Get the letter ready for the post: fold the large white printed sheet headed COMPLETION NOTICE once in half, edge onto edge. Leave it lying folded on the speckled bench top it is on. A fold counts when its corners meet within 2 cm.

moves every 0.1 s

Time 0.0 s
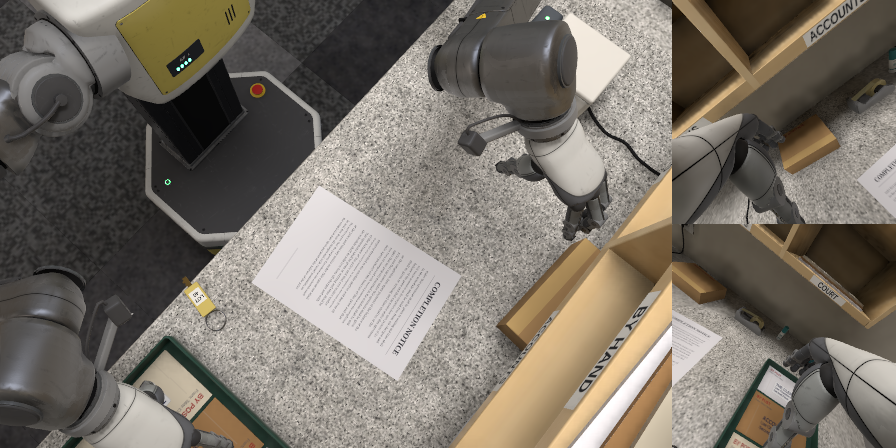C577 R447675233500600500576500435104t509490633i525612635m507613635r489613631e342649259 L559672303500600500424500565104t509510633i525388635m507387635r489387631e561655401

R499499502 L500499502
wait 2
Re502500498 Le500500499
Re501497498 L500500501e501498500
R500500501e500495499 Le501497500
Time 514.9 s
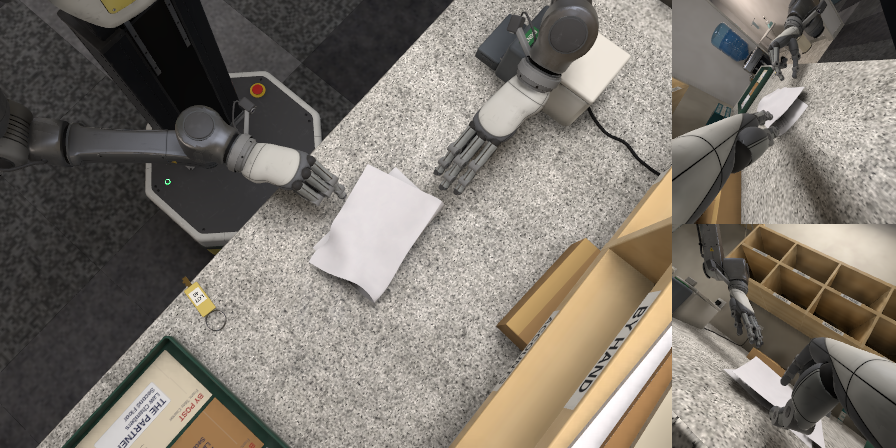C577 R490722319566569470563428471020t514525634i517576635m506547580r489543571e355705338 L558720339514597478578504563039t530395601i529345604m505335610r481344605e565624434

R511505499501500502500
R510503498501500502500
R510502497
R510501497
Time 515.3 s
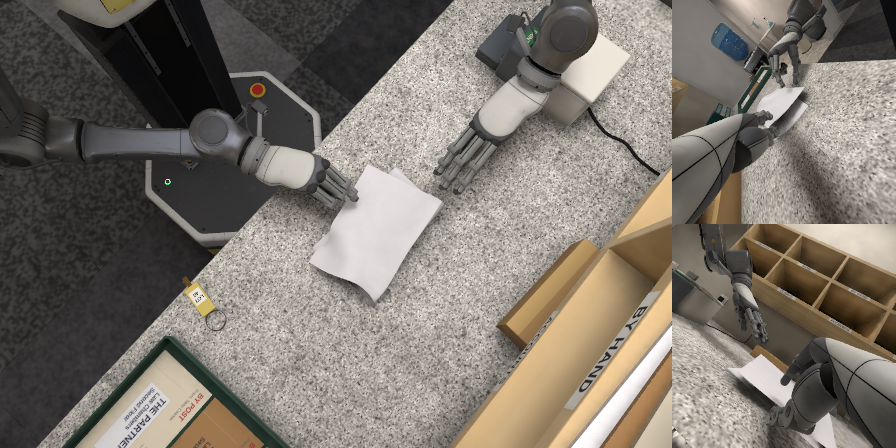C577 R496725319564572471565430470020t514525634i517576635m506547580r489543571e360706339 L558720339514597478578504563039t530395601i529345604m505335610r481344605e565624434

R510500496
R509500495
R509499495
R508499495
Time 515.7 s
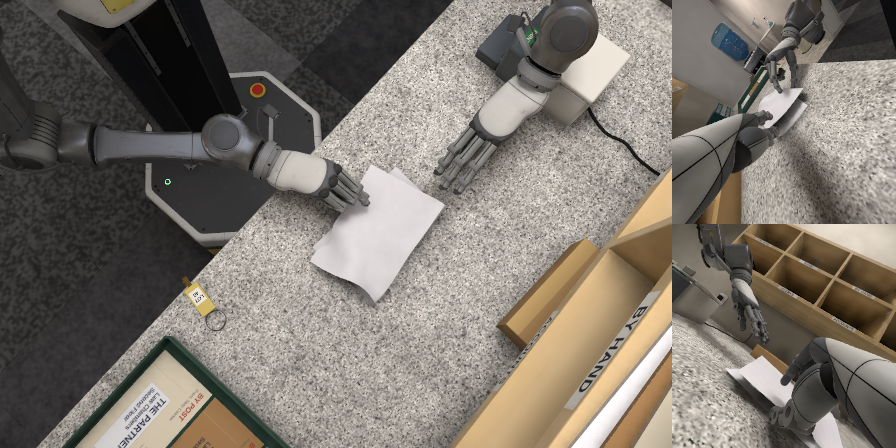C577 R500725317563572471565430470020t514525634i517576635m506547580r489543571e365708338 L558720339514597478578504563039t530395601i529345604m505335610r481344605e565624434

R505499496
hold
hold
hold
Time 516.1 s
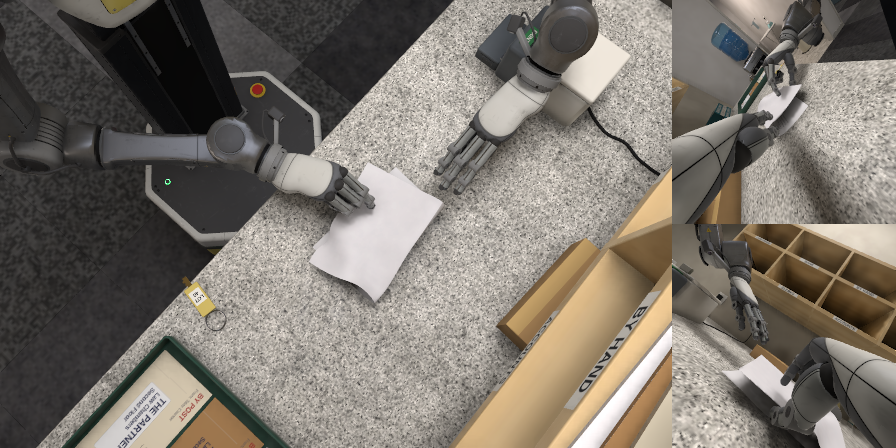C577 R502725316563572471565430470020t514525634i517576635m506547580r489543571e367708337 L558720339513597478578504563039t530395601i529345604m505335610r481344605e565624434

hold
R499500500
hold
R499500499
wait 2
R498498500499500498500
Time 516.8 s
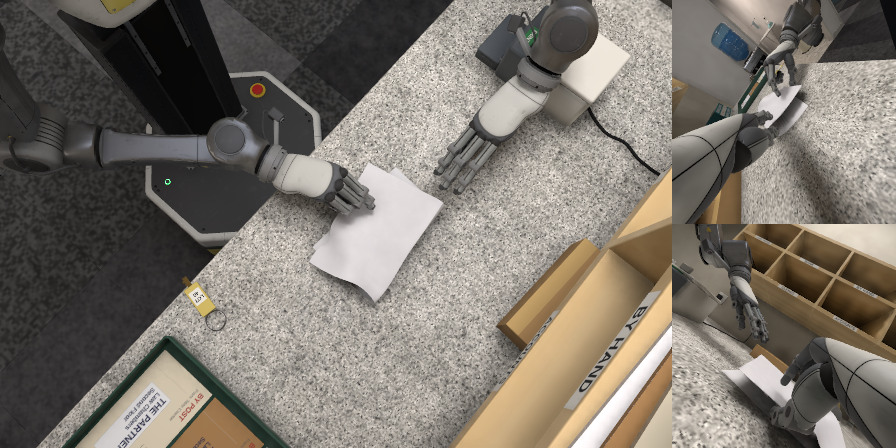C577 R502725316564571471565430470020t514525634i517576635m506547580r489543571e367708337 L558720339514597478578504563039t530395601i529345604m505335610r481344605e565624434

R498497500499500497500t500501500i500498500
Rt501504500i500495500
Ri500495500
Rt501504500i500495500
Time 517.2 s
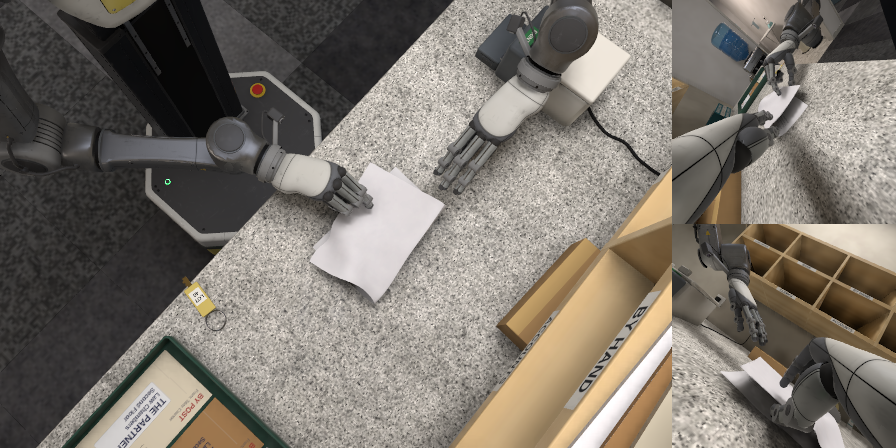C577 R502725316565570471563428471014t515529634i517571636m506547580r489543571e366708337 L558720339514597478578504563039t530395601i529345604m505335610r481344605e565624434

Rt501503500i500495500
Rt500503501i500494500
Rt500503501i500494500
Rt501504500i501494500
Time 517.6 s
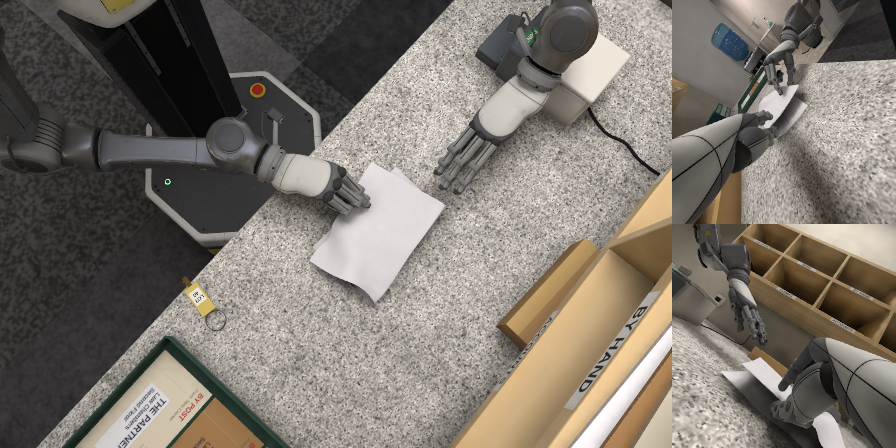C577 R502725316565570471563428471007t516533635i517564636m506547580r489543571e366708337 L558720339514597478578504563039t530395601i529345604m505335610r481344605e565624434

Rt501506500i501494500
Rt501506500i501494500
Rt501505500i500494500
Rt501506500i500494499
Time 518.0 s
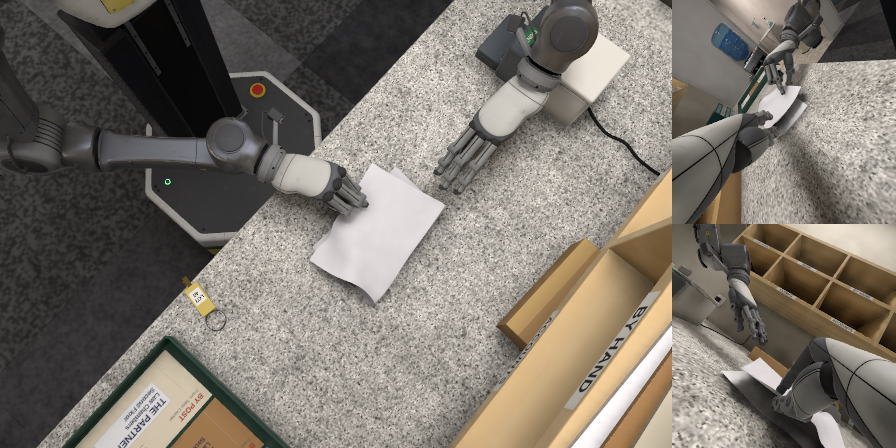C577 R502725316565570471563428471000t517539635i518557636m506547580r489543571e366708337 L558720339513597478578504563039t530395601i529345604m505335610r481344605e565624434

Rt501505500i501494499
Rt501506500i501495499
Rt501507499
Rt501505499
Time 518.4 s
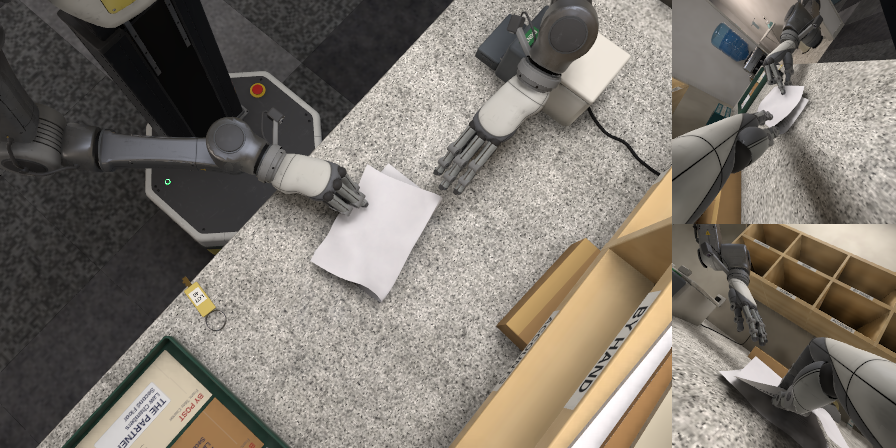C577 R502725316565570471563428471000t517542636i518557636m506547580r489543571e366708337 L558720339514597478578504563039t530395601i529345604m505335610r481344605e565624434

Rt501509497i501490497m500500499r500501499
Rt501514495i502486495m500500496r500500497
Rt502515495i503485495r500500497
Rt502515495m500500497r500500497
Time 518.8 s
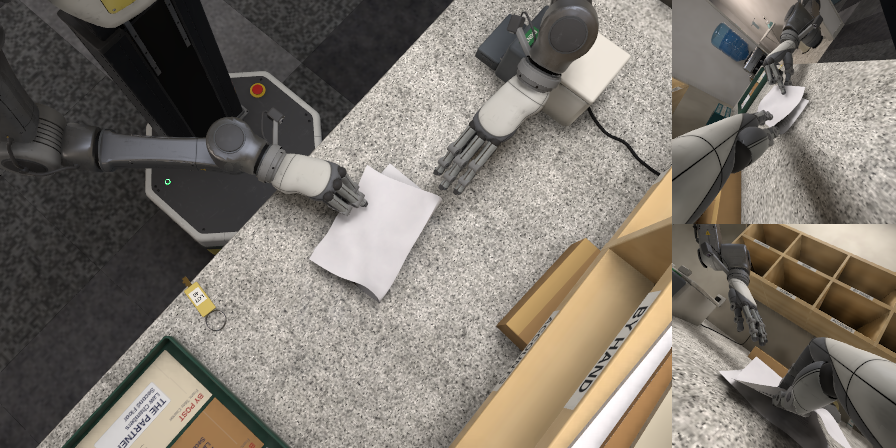C577 R502725316565570471563428471000t517542635i519555636m506547576r489543568e366708337 L558720339514597478578504563039t530395601i529345604m505335610r481344605e565624434

Rt502514495i502486495m500500497r500500497
Rt502516495i501486494m500500497r500500497
Rt502516495m500500497r500501497
Rt502515495m500500497r500501497
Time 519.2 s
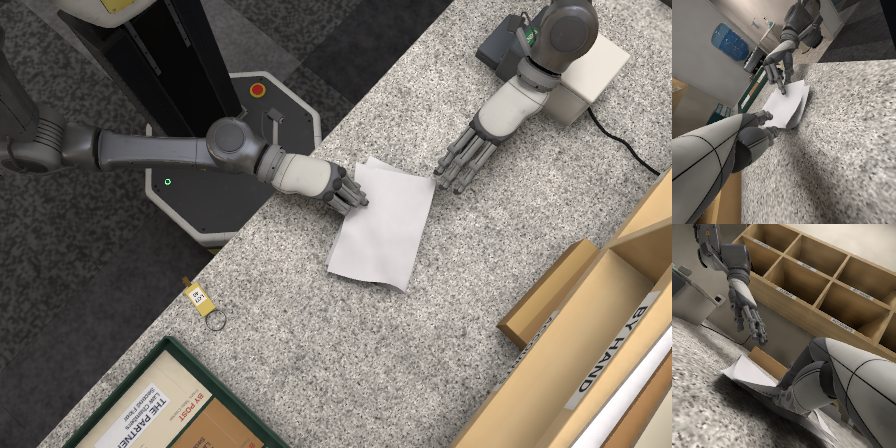C577 R502725316565570471563428471000t517544635i521557636m506547572r489544564e366708337 L558720339514597478578504563039t530395601i529345604m505335610r481344605e565624434

R499498500499501497500t502514495i500484494m501500497r500501497
R499497501496502493500t502514495m501500497r500501497
R498497502494502489500t501514495m500501497
R498497502494502488500t502516495r500501499
